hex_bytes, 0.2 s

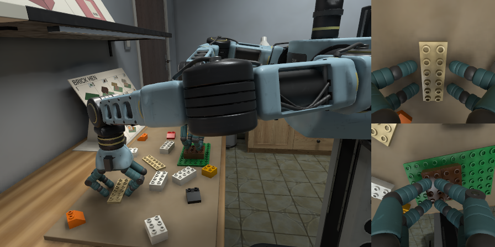R 13 295 655, -1 100 0, 32 0 95, 2, tips 19 -9 129, 19 9 129, -19 9 129, -19 -9 129. L -182 350 496, 0 100 0, 100 0 -1, 38, tips 19 27 111, 19 -27 112, -19 -27 112, -19 27 112. Base. Camera 1157, -1 32 95, 100 4 0

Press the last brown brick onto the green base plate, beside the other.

8078167FC7FD7F56CDFFF8008BD79E8007137688007157688008EB768800800800800800800A72800800800800800800800800800800800800800800800
